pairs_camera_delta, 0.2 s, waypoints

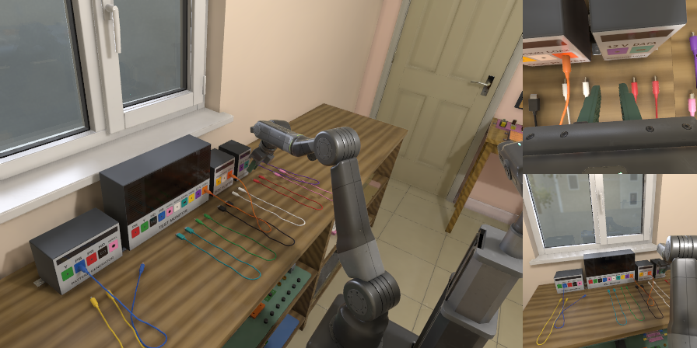R -38 -25 1501, -45 61 65, 55 -38 75, 24. Base. Camera 851, 11 -85 -52

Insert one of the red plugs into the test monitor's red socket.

position x=+31 y=-3 z=+26 rotation rx=+0.0 ry=-0.5 rz=-0.3 | base forward=+0 left=+0 turn_left=+0.0
